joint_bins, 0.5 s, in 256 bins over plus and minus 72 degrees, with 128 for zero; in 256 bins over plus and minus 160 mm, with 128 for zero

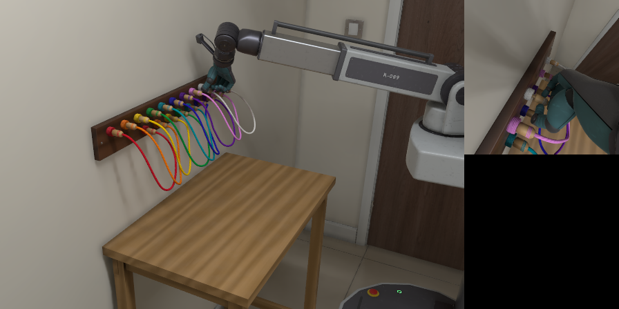R joints -19 100 206 -27 -89 121, 782 164 306, 43 25 -87, -5 -95 -30, 3, tips 17 31 104, 19 62 104, 6 36 87, -9 31 78, -18 32 70. Torso joints 703. Base. Camera 92 1529 784, 37 -83 -42, -91 -41 1

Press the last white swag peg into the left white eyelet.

128 128 128 128 128 128 0 128 132 126 129 124 126 128 128 127 128 128 127 128 128 128 128 128 128 128
